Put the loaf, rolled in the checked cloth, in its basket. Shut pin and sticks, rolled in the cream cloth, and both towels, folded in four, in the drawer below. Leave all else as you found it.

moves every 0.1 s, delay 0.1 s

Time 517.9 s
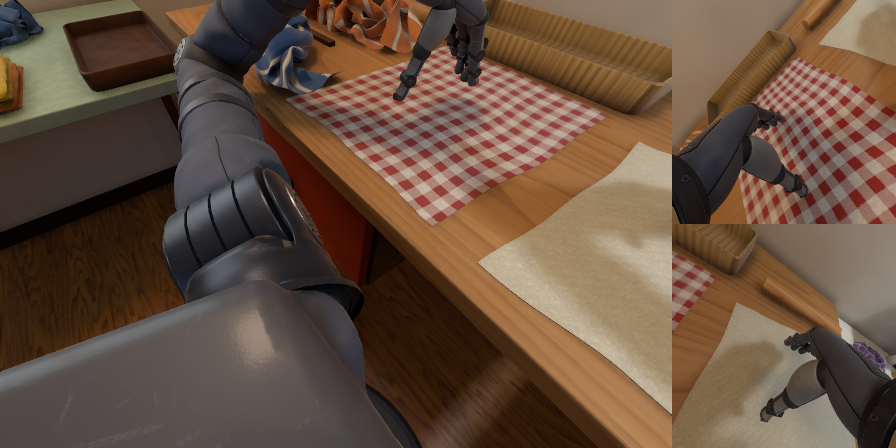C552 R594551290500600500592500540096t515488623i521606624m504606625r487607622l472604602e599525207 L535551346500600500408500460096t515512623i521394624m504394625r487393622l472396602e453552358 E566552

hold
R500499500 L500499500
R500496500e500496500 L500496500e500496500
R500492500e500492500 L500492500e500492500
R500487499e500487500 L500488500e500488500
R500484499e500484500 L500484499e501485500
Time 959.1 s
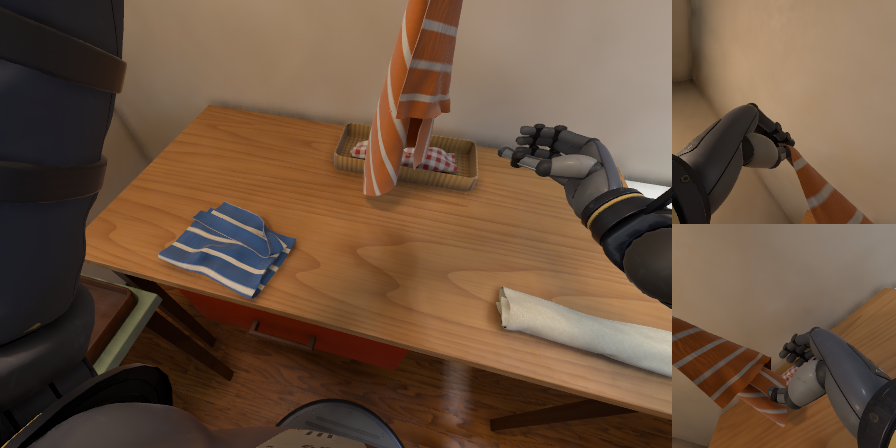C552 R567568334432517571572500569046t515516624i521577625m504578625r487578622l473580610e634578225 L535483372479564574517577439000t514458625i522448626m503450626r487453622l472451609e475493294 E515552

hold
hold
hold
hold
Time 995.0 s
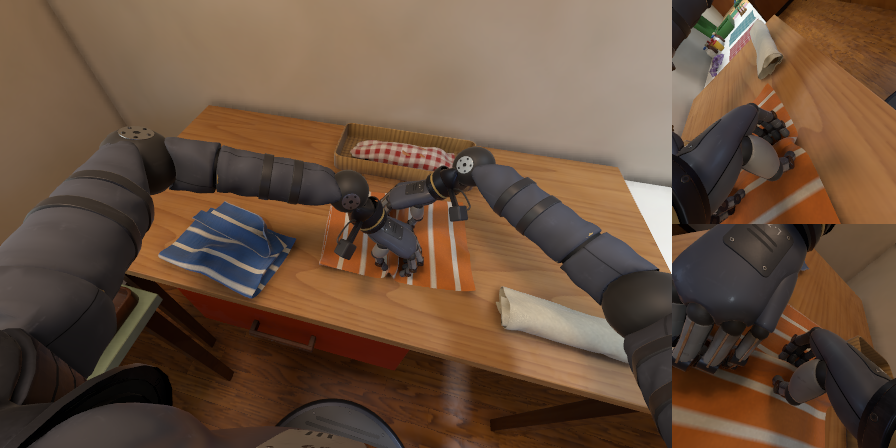C552 R537640352499600500403499525021t517536620i521570624m504575624r487576622l473578609e597588279 L530640324501600500403501525020t516464620i521430624m504426624r487424621l472423609e431569326 E515552

R501503500t499495503r500492500l500492500 Lt499505503i500501501m500503501r500507500l500507500
Rt499492504i500500501r500494500l500494500 L499502500t499507503m500502501r500506500l500506500
Rt499493503m500498501r500495500l500495500 L499503500t499506503m500502501r500505500l500504500
Rt499494502i500502501 Lt499505502i500499501l500503500
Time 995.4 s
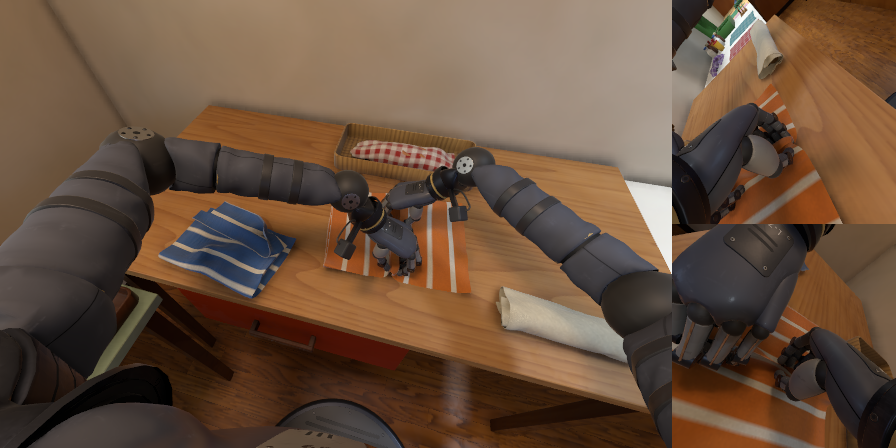C552 R537641352498600500403498525013t517539621i521565624m504569624r487568622l473569609e597588280 L530640324502600500403502525016t516463621i521434624m504431624r487433621l472431609e431569326 E515552

Rt499494502m500500501r500499500l500499500 Lt500504501i500498501m500501501r500501500l500501500
Rt499490502i501505501m500502501r500504500l500504500 Lt500508501i500496501m500498501r500496500l500496500
Rt499485502i501507501m500504501r500508500l500508500 Lt500512502i500493501m500496501r500492500l500492500
Rt499485502i500507501m500505501r500508500l500508500 Lt500512502i500492501m500495501r500491500l501492500
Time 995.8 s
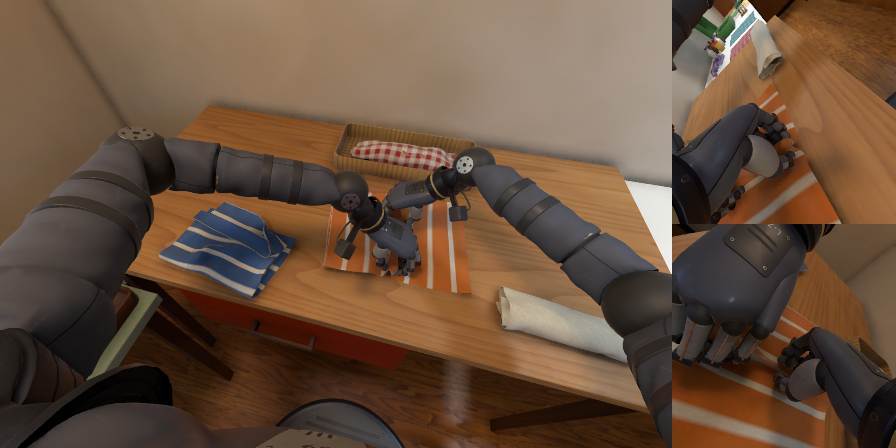C552 R537640353498600500403498525017t516535622i521566625m504569625r487566622l473568609e597588280 L530640324502600500403502525020t515468623i521434624m504431625r487434622l472432609e431570326 E515552

Rt499485502i500506501m500505501 Lt500511502i501493501m500495501
R502504500t499486501i500505500m500505500 Lt500510501i501494501m500496501l500498500
Rt499487501i500504500l500501500 Lt500510500m500497500
Rt499489501i500503500 L499504501t500509500i500497500
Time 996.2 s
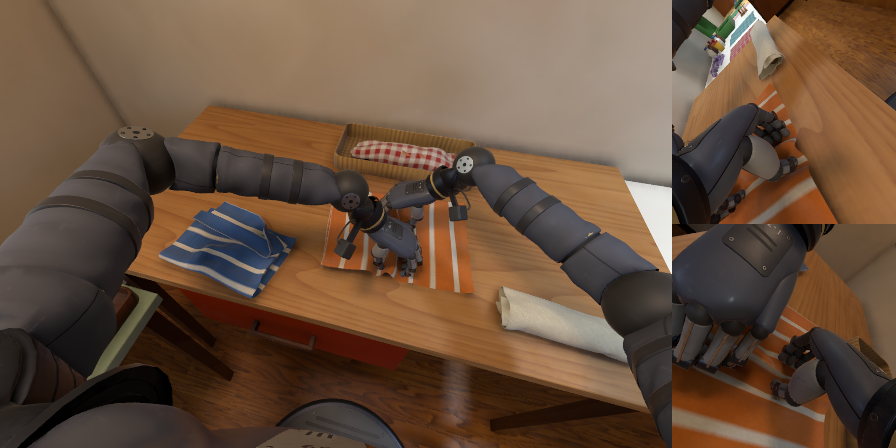C552 R537640353499600500403499525034t515524624i521573625m504573625r487574622l473576609e597588280 L530640324502600500403501525035t515476624i521426626m504427625r487426622l473424609e431569326 E515552

Rt500491501 Lt500508500
Rt500497501r500498500l500498500 L500503500i500498500
Rt501508500i500496500m500498500r500496500l500496500 Lt501496500i500503500m500501500r500506500l500505500
R502503500t501518497i500491499m500496499 Lt502485498i500508499m500503499
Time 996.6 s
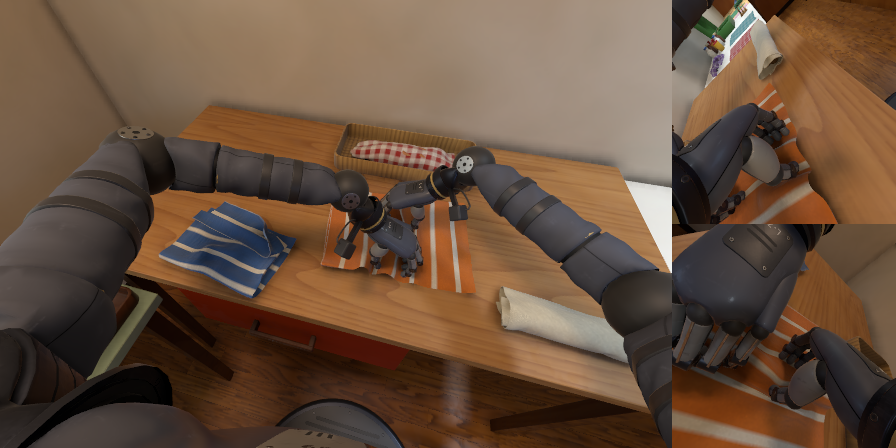C552 R537640353499600500403499525042t515518624i521575625m504575625r487573622l473576609e597588280 L530640324501600500403501525043t514483624i521425625m504425625r487426622l472424609e432569326 E515552

Rt502526493i500487497m500494498 Lt503475495i499513498m500506499
R500504500t501518496i500491498m500494499r500497500l500497500 L499504501t502475494i499513497m500507499l500502500
Rt500504499i500496499r500496500l500496500 Lt500489498i500507499r500503500l500503500
Rt499495503i500500501m500498501r500495500l500495500 Lt499501501m500503500r500505500l500505500
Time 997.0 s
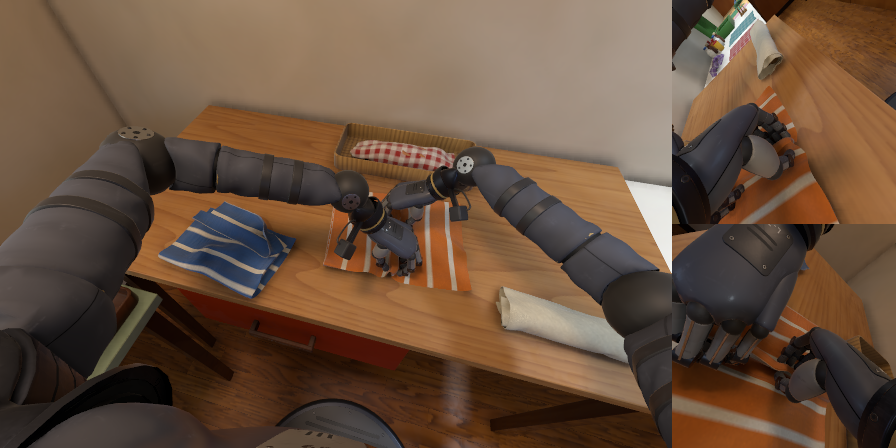C552 R537641352499600500403499525012t516540620i521565623m504569623r487569622l473572609e597588279 L530640323501600500403501525014t517462620i520436624m504431624r487431622l472429609e431569326 E515552

Rt499494502r500496500l500496500 Lt499506503i500501501r500505500l500505500
R501503500t500494502i500501501r500497500l500497500 L500504500t499506503m500502501r500504500l501504500
Rr500497500l500497500 Lt500505502i500499501r500503500l501503500
Rt500495502i500502501m500500501 Lt500503501i500499501r500503500l500503500
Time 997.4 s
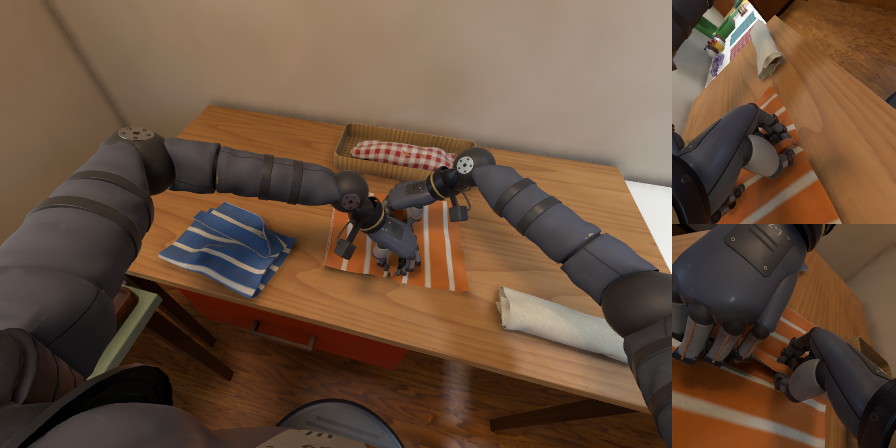C552 R537640352498600500403499525016t515535622i521564624m504567624r487564622l473566609e597588280 L530640324502600500403502525014t516465623i520438624m504434624r487437622l472435609e431570326 E515552

R501504500r500499500l499500500 Lt500504501i500498501r500501500l500501500
Rt500493502i500505501m500502501r500504500l499504500 Lt500507501i501495501m500498501r500496500l500496500
Rt500490502i500506501m500504501r500508500l500508500 Lt500510501i501491501m500495501r500491500l500491500
R501504500t499489502i500507501m500505501r500508499l500508500 Lt500510501i501490501m500495501r500490500l500491500
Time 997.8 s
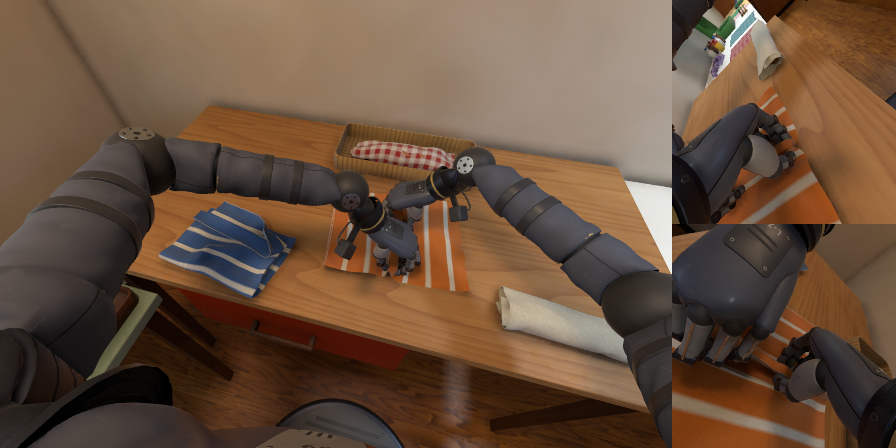C552 R537640353499600500403499525019t516533623i521566625m504567625r487565622l472567609e597588280 L531640324502600500403502525018t515469623i521437625m504434625r487436622l473434610e432570326 E515552

Rt499489501 Lt500510501i500491500m500494500l500493500
Rt500489500i500505500m500503500 Lt500509501i500493500
R502504500t500490500r500501500 Li500494501m500496501
Rt500491501m500502500 Lt500508501
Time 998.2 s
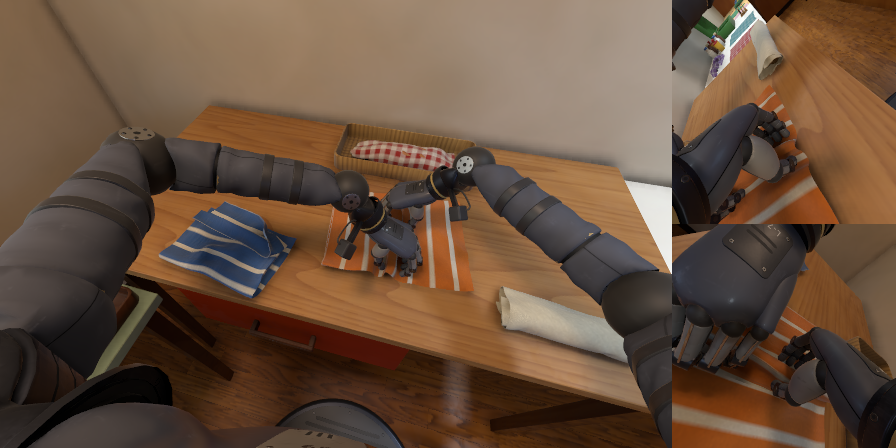C552 R537640352499600500403499525032t515524624i521571625m504571625r487572621l472574609e597588280 L531640324502600500403502525032t515475623i521428625m504428625r487428622l472426610e432570326 E515552

Rt500503500i500499500m500499500r500495500l500495500 Lt500502501r500504500l500504500
Rt501516497i500492499m500496499 L498504501t501489498i500504499m500502499
Rt502526493i500487497m500493498 Lt502478495i500510498m500505499
Rt503526492i500487497m500493498 Lt503472492i500514497m500508498
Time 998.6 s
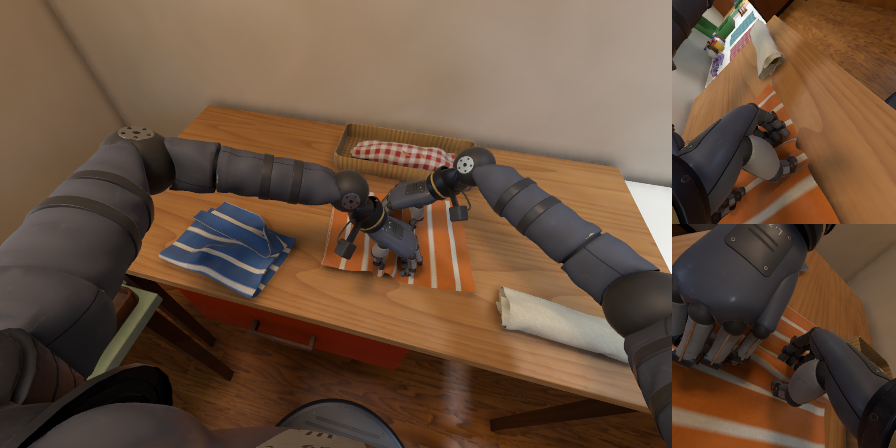C552 R537640352499600500403499525023t515530622i521568625m504569624r487568621l472569609e598588280 L530640324501600500403501525028t515472623i521429625m504428625r487431622l472429610e432569326 E515552

Rt502517494i499490497m500494499r500497500l500497500 Lt502480493i499512497m500507498r500502500l500502500
Ri499492498m500495500r500496500l500496500 Lt501487495i499510498m500507499r500504500l500504500
R501503500t500505499i500493499r500496500l500496500 Lt501494498i500508498
R501503501t499500501i500495500m500497500r500497500l500497500 L500504500t501497500i500507499m500505500r500503500l500503500
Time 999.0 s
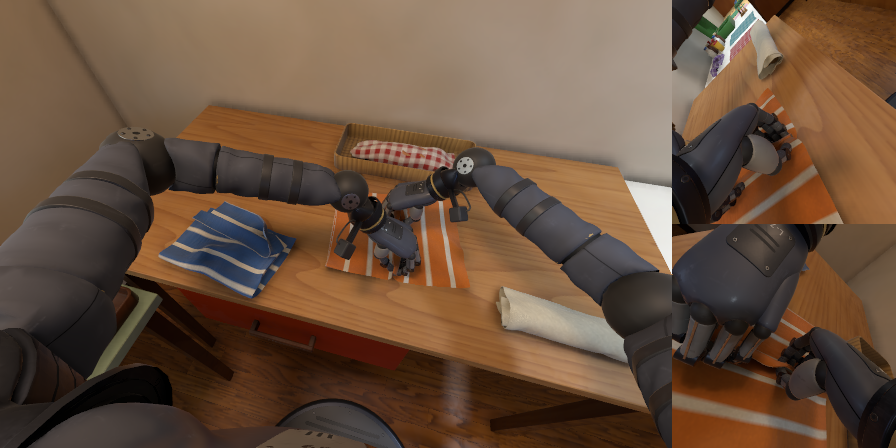C552 R537641352499600500403499525003t518544619i520562623m504564623r487564621l472566609e598588279 L530640324502600500403502525005t516455619i520436624m504434624r487434622l472432610e431570326 E515552

Rt498497502i500497500m500498500r500497500l500497500 Lt500501501i500505499m500503500r500503500l500503500
R501504501t498496502i500499500r500497500l500497500 L499504500t500504502i500503500r500503500
Rt499496502m500499501 Lt500502502r500503500l500502500
Rt499494502i500502501m500500501r500501500l500501500 Lt500501501
Rm500502501r500499500l500500499 Lt501492497i500507498m500504499l500502500
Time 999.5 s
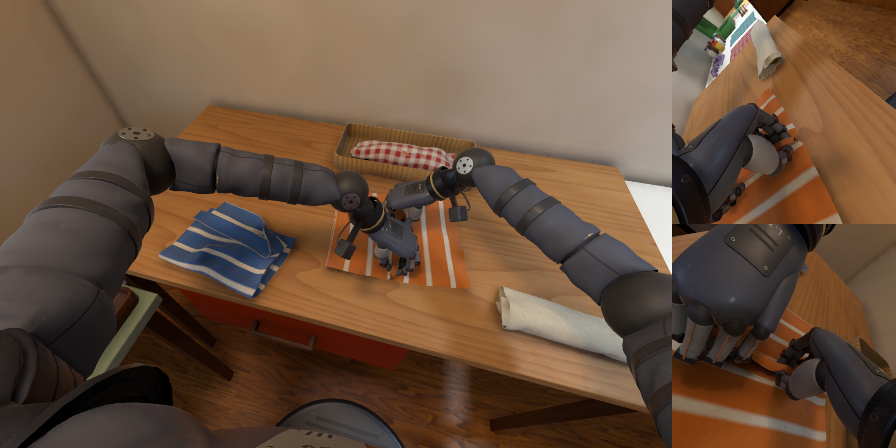C552 R537641352498600500403498525006t517540621i521560624m504563624r487560621l472562609e597589280 L530640324502600500403502525008t516459621i521437625m504436624r487437622l472436610e431570326 E515552

R502505500t499506499i500497500m500499500l500499500 Lt502484493i500511496m500506498r500502500
Rt501515495i500492498m500496499l500499500 Lt502485494
Rt501516494i500492497
R502504500t501517492i500489496m501494498r500498500l500499500 Lt502485494i500511497m501506499
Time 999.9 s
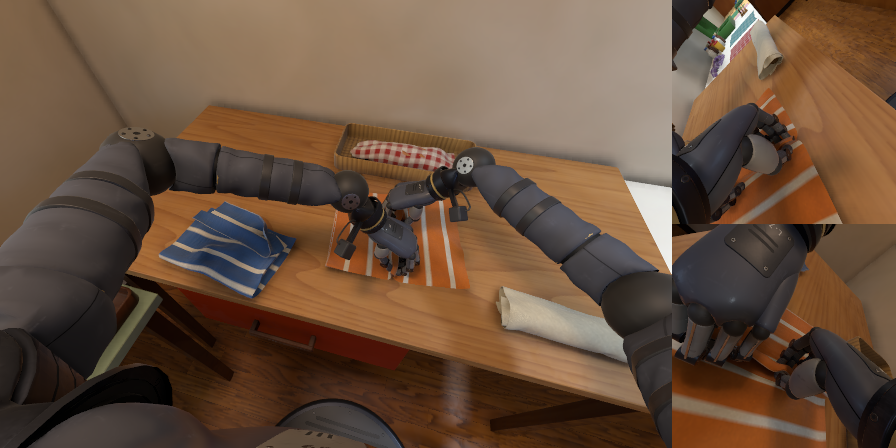C552 R537640352498600500403498525005t517541622i521560624m504563624r487560622l472562609e597588280 L530640324502600500403502525005t516457621i521437624m504437624r487439622l472438610e431570326 E515552

Rt501518492m501494498l500498500 Lt502485493i500512496m501507498
Lt502484493i499513496r500502499l500501500
R501504500 Li499513496
Ri499488496m500494498r500498500
